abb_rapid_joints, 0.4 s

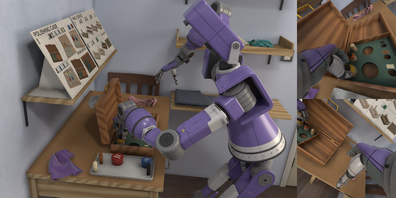R joints 25 146 -57 129 69 15 50, 310 -454 232, 0 0 -100, 100 0 0, 96, tips 15 -12 123, 21 106 124, 4 106 125, -13 107 122. L joints 74 19 -59 86 59 -63 -11, 528 -47 83, 1 -1 -100, -46 89 -1, 33, tips 15 -23 124, 23 -71 125, 6 -71 125, -10 -40 66. Torso joints 455. Base. Camera 367 1209 826, 3 -92 -39, -100 -5 5
T_ROB_R: MoveAbsJ [24.6,146.5,-57.0,128.7,69.0,15.2,49.6], vmax, fine, tool0;
T_ROB_R: g_MoveTo 96.0;
T_ROB_R: Set_thumb [14.9,-12.0,123.1];
T_ROB_R: Set_index [21.1,105.6,124.2];
T_ROB_R: Set_middle [3.9,106.3,125.3];
T_ROB_R: Set_ring [-12.6,106.7,121.6];
T_ROB_L: MoveAbsJ [74.4,19.1,-59.1,86.2,58.5,-63.3,-10.6], vmax, fine, tool0;
T_ROB_L: g_MoveTo 33.3;
T_ROB_L: Set_thumb [15.1,-22.6,123.9];
T_ROB_L: Set_index [23.2,-70.5,124.8];
T_ROB_L: Set_middle [6.2,-71.3,125.1];
T_ROB_L: Set_ring [-9.9,-40.2,65.9];
Set_torso [454.5];
Set_base [0.0,0.0,0.0];

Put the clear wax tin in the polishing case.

T_ROB_R: MoveAbsJ [24.7,146.5,-57.1,128.8,69.0,15.2,49.6], vmax, fine, tool0;
T_ROB_L: MoveAbsJ [72.6,24.9,-57.3,98.5,54.6,-67.6,0.6], vmax, fine, tool0;
T_ROB_L: g_MoveTo 41.0;
T_ROB_L: Set_thumb [15.0,-18.1,123.9];
T_ROB_L: Set_index [23.2,-74.5,124.8];
T_ROB_L: Set_middle [6.2,-74.3,125.1];
T_ROB_L: Set_ring [-9.9,-40.2,66.0];
Set_base [0.2,-0.1,0.0];
